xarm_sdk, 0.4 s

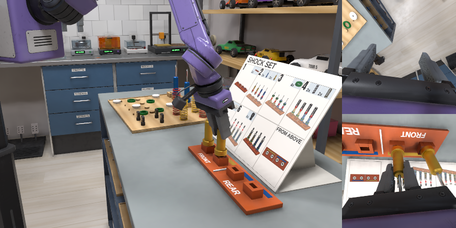R 127 -709 926, 30 -17 -94, 48 88 0, 23. L 490 165 1153, 0 0 -100, 0 100 0, 94. Base. Camera -593 -950 1220, 83 45 -31, 48 -88 0
right.set_servo_cartesian([127.4, -708.9, 925.9, 180.0, 20.1, 151.2])
right.set_gripper_position(206)
left.set_servo_cartesian([489.8, 165.4, 1153.3, 180.0, 0.0, 180.0])
left.set_gripper_position(850)
base.move(0.0, 0.0, 0.0)

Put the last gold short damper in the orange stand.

right.set_servo_cartesian([127.4, -709.1, 920.7, 180.0, 20.2, 151.2])
right.set_gripper_position(0)
left.set_servo_cartesian([489.8, 165.8, 1153.2, 180.0, 0.0, 180.0])
